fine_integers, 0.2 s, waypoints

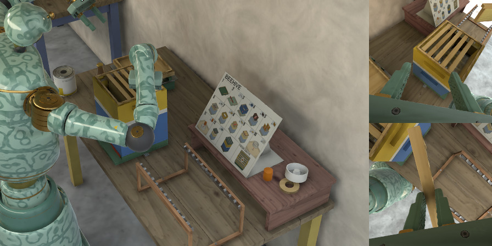R 444 -233 401, 10 12 -99, 81 -59 1, 16. L 476 250 458, 38 -66 -65, -87 -50 0, 62. Base. Camera -294 -1726 1664, 39 66 -64, 86 -51 0
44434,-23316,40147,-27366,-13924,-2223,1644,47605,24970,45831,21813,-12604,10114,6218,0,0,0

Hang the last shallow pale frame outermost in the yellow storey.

43943,-17642,40096,-26200,-15721,-2245,30,47616,24994,45827,21803,-12603,10120,6218,19,1,0
